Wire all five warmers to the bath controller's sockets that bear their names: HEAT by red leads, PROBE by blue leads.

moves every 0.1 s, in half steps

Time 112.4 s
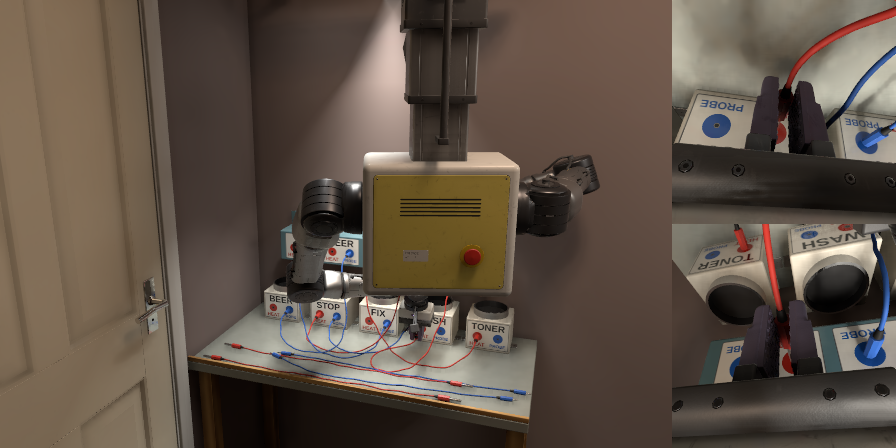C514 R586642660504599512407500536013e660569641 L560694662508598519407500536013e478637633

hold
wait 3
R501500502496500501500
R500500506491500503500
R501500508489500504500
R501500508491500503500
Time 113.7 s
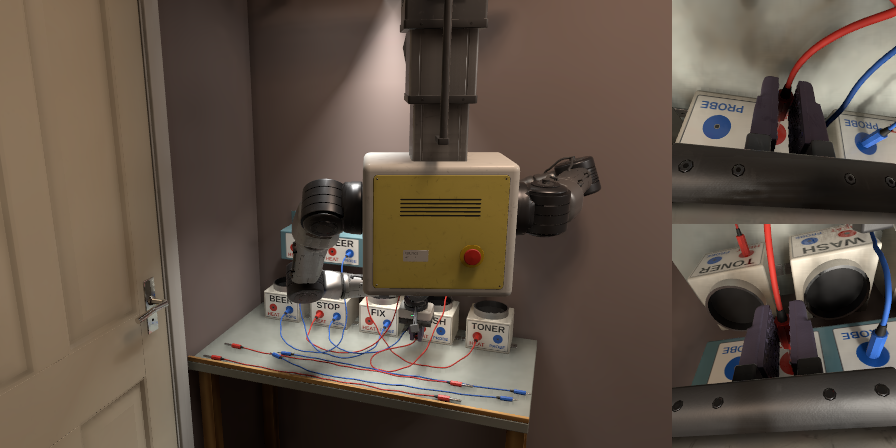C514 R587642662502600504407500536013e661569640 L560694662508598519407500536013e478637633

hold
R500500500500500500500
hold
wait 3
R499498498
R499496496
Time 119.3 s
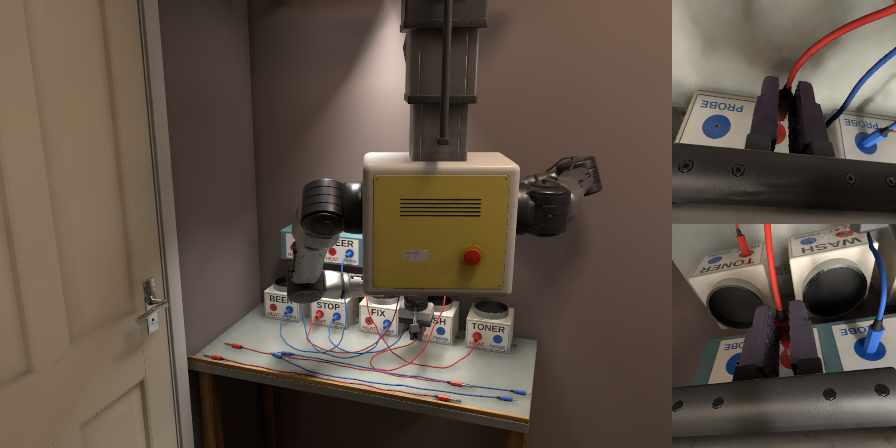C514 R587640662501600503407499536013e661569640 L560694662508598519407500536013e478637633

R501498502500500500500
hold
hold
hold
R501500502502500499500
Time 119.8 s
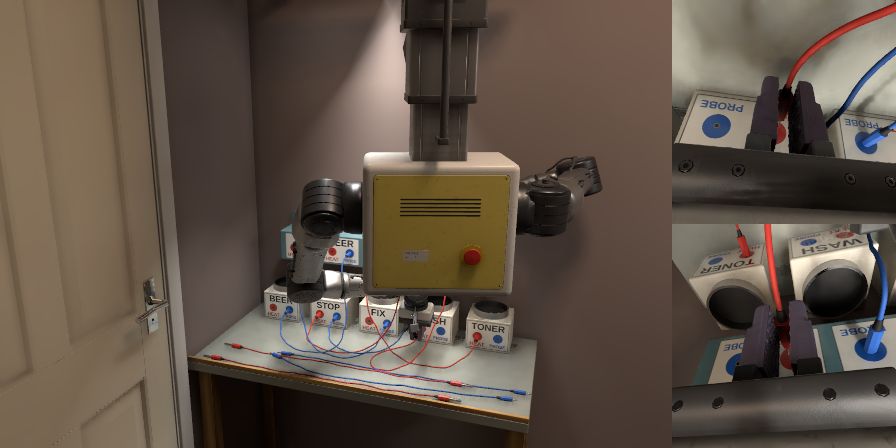C514 R587640662501600503407500536013e662569640 L560694662508598519407500536013e478637633

hold
hold
R500502500502502499500
R499506496
R499512496501500497500
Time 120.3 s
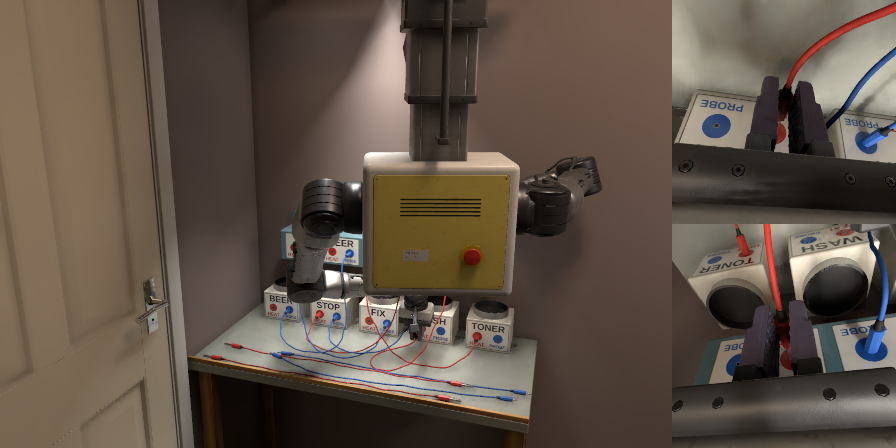C514 R587641662501600504407499536013e661570640 L560694662508598519407500536013e478637633

R499518498501500497500
R501514502
hold
hold
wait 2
R501502502
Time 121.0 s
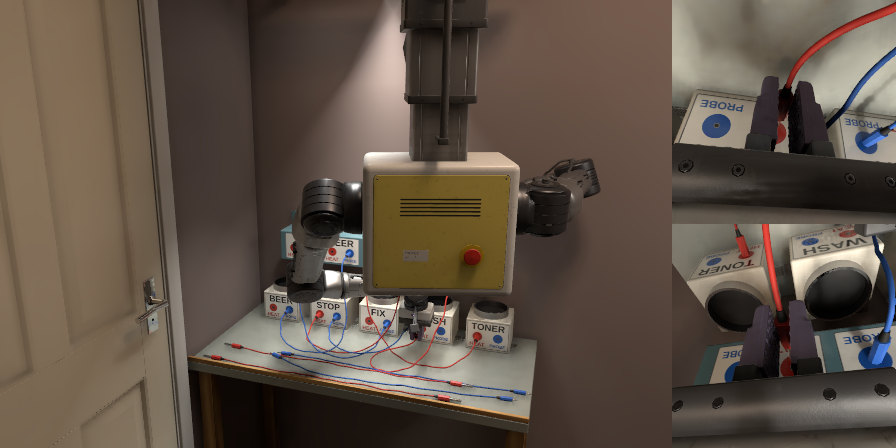C514 R587643662502600505407500536013e661571641 L560694662508598519407500536013e478637633

R502502506498498501500
R503500507
R504498511
R501500502
hold
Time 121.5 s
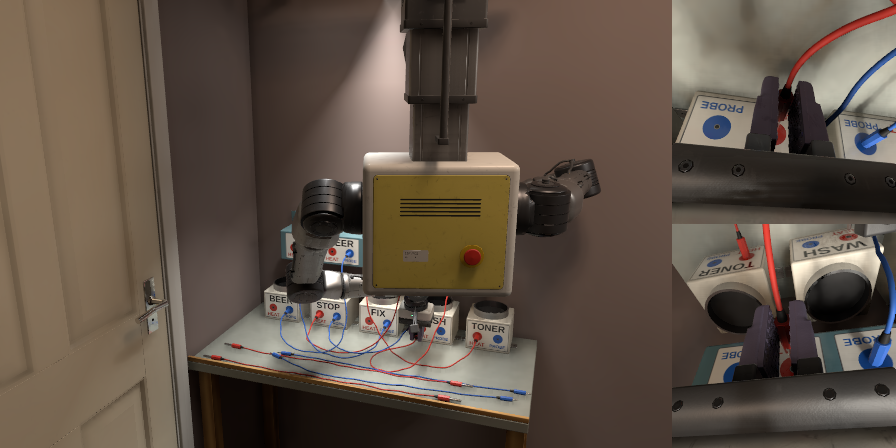C514 R587644662502600504407500536013e661571640 L560694662507598519407500536013e478637633

hold
hold
hold
hold
R497498499
R497496497
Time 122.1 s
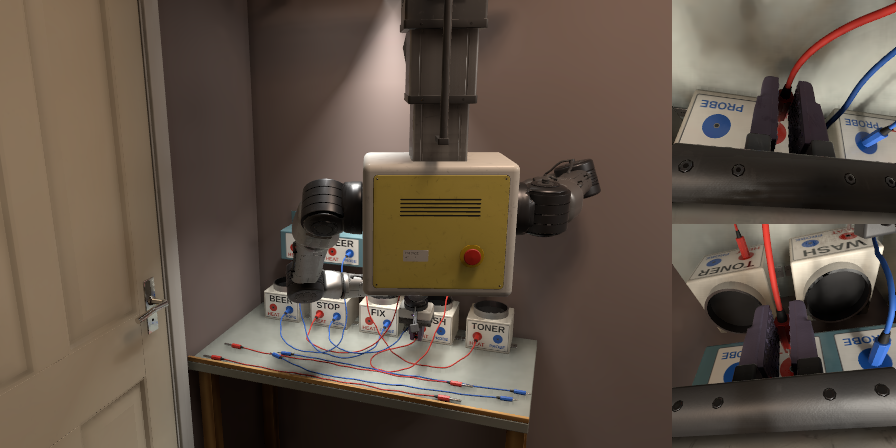C514 R586643662502600504407500536013e661571641 L560694662508598519407500536013e478637633

R496490500501500502500
R496488501
hold
R498498501
hold
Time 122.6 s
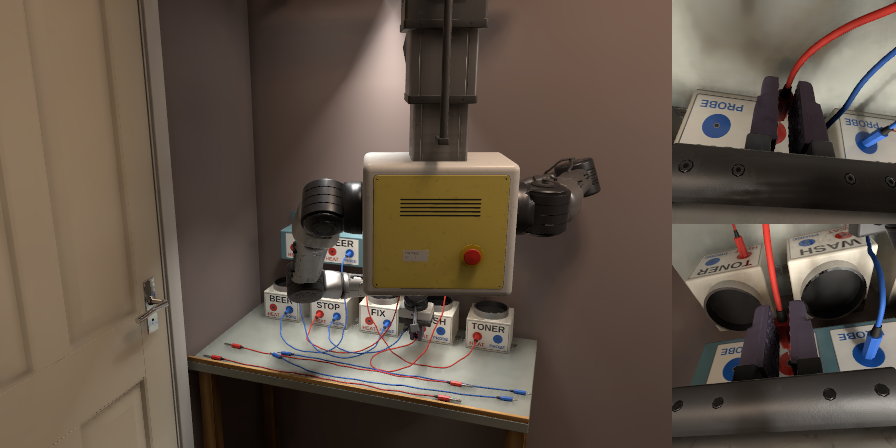C514 R586642662501600504407499536013e661570641 L560694662508598519407500536013e478637633

hold
hold
R501500504
R505500507499502498500
R505500509
R507500512
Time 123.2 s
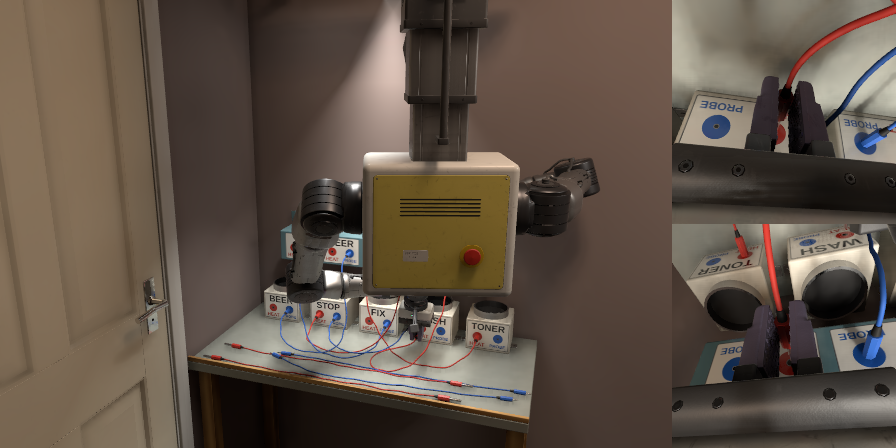C514 R586642662502600503407500536013e660570641 L560694662507598519407500536013e478637633

R501500502500500500500
hold
hold
hold
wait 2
R501500497
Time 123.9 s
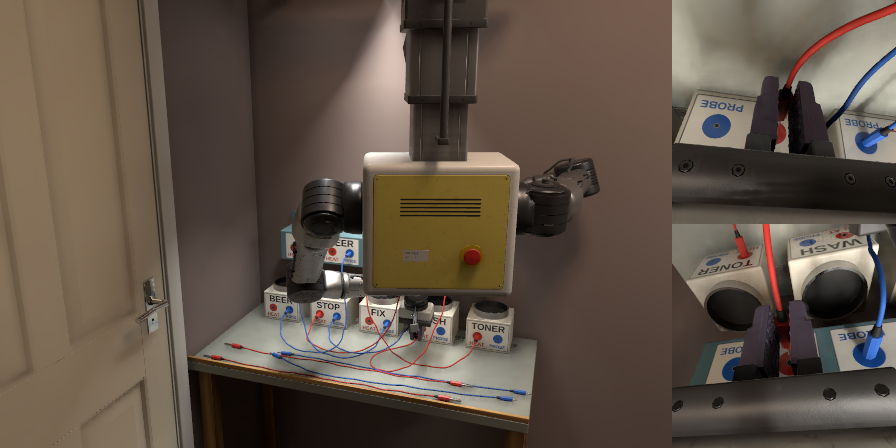C514 R586642662502600503407500536013e660570641 L560694662508598519407500536013e478637633

R502500495502500499500
R507500495
R509500497
hold
hold
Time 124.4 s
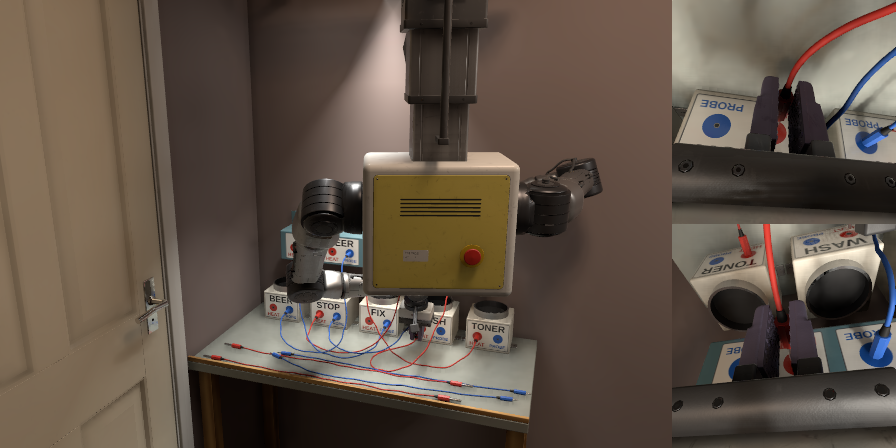C514 R587642662502600504407500536013e662570640 L560694662508598519407500536013e478637633

hold
R501500502
R501500504
R503500507
R502500510
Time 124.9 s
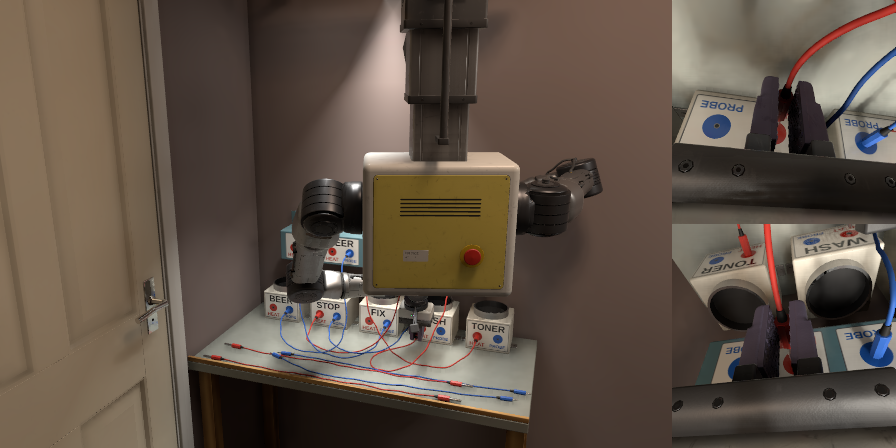C514 R587642662502600504407500536013e662570640 L560694662508598519407500536013e478637633

R500500500
hold
R500500500
hold
hold
hold
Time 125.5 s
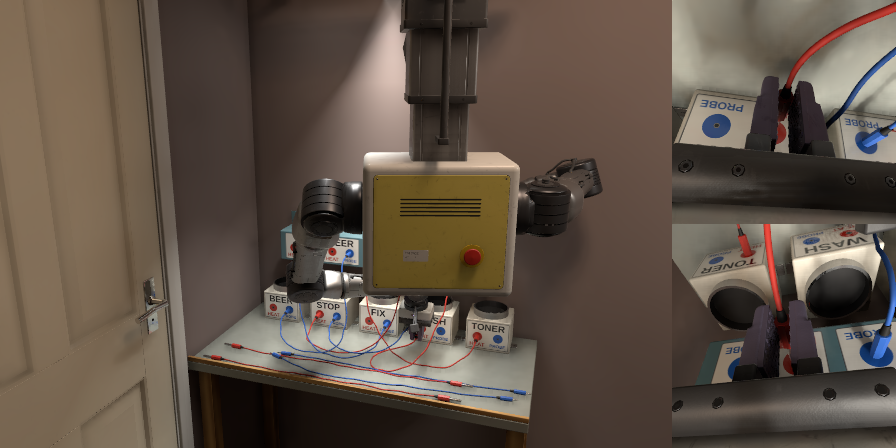C514 R587642662502600504407500536013e662570640 L560694662508598519407500536013e478637633

R497496499
R495494498
R495488498
R496486501
R499490503499500503500
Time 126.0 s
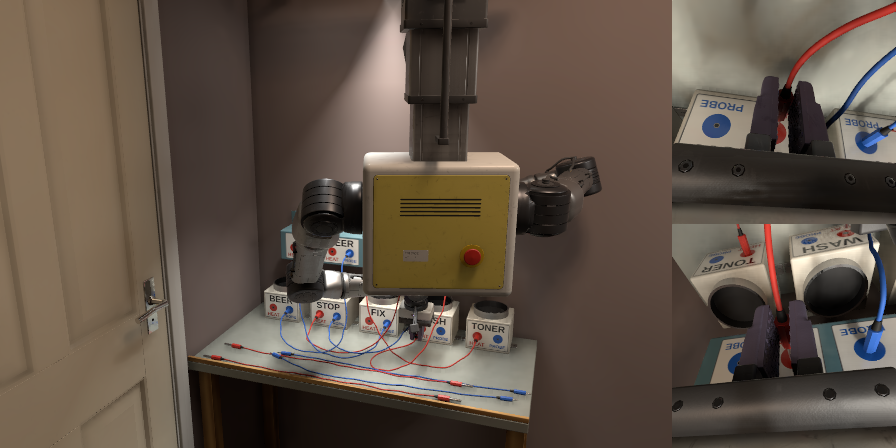C514 R587640662502600504407500536013e661569640 L560694662508598519407500536013e478637633

hold
hold
hold
hold
R501500504501500497500
R503500507
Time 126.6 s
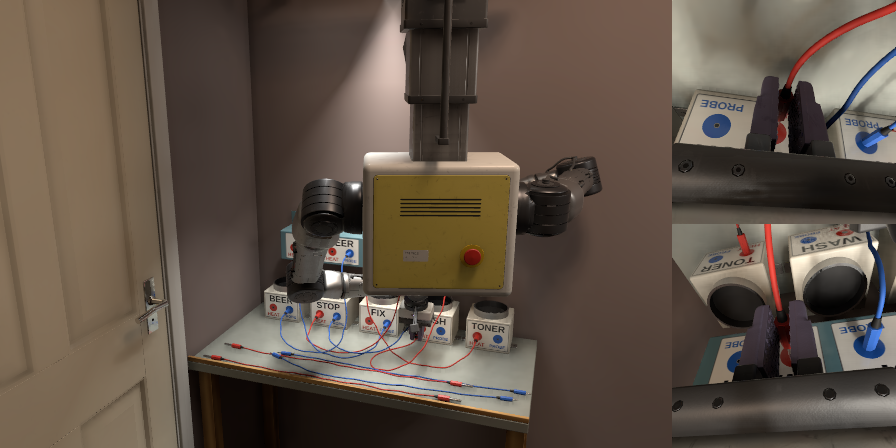C514 R587640662502600504407500536013e662569640 L560694662508598519407500536013e478637633

R503498509
R505498513
R501500502500500500500
R501500502502500499500
hold
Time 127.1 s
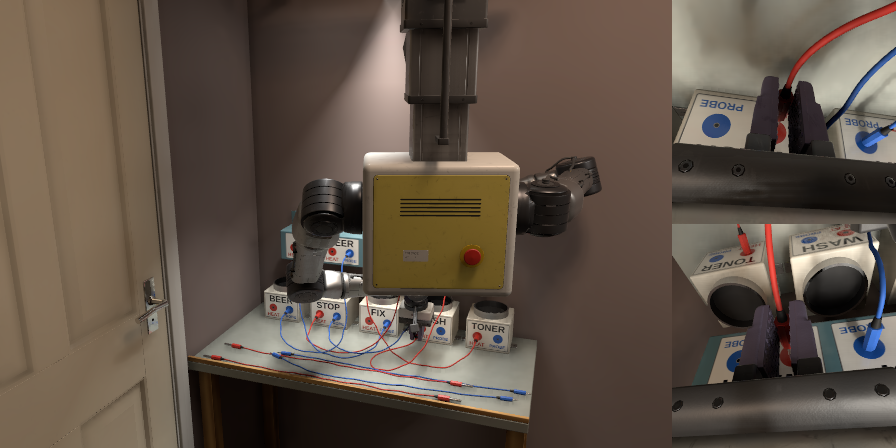C514 R587640662502600504407500536013e661569640 L560694662508598519407500536013e478637633

hold
hold
hold
R498498494
R496498489
hold
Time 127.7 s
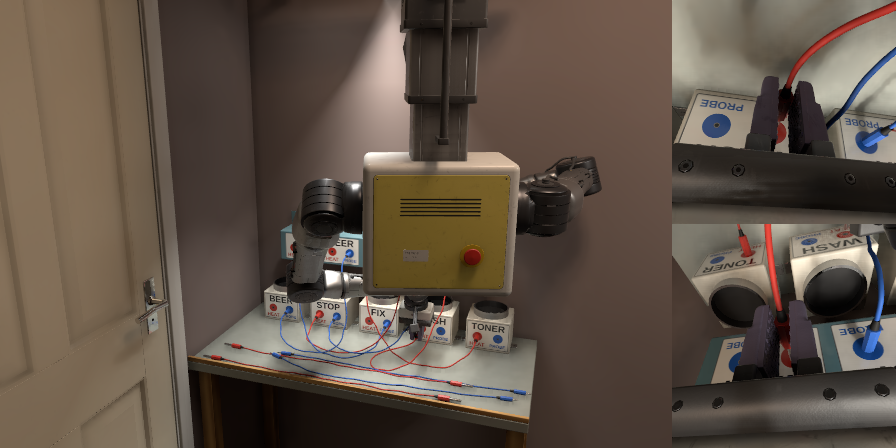C514 R586639661502600504407500536013e661569640 L560694662508598519407500536013e478637633

R499500496
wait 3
R500502500 L501500502
R501506502502500499500 L502500506
R501508504504500499500 L503500507
R501510504506500498500 L503500509
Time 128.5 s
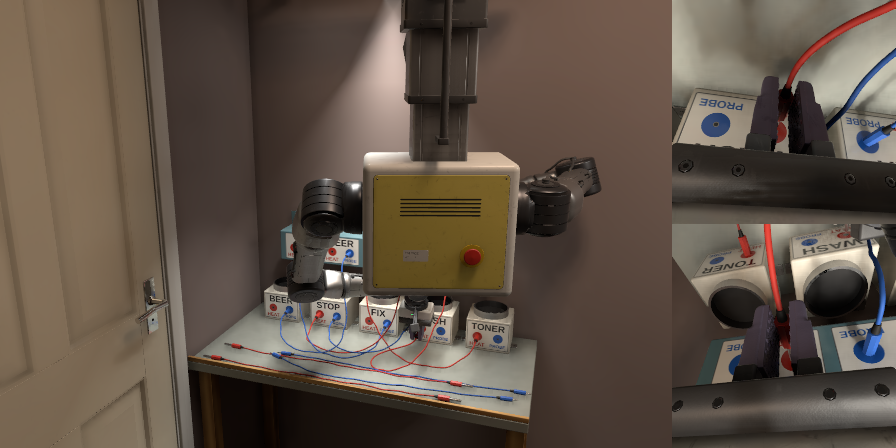C514 R586640661502600505407500536013e661570640 L560694663508598519407500536013e479637634

R502510506 L506500511
R503506507503500501500 L506500511
R503502509 L504500511
R503500509 L504500511
R504500511 L504500511
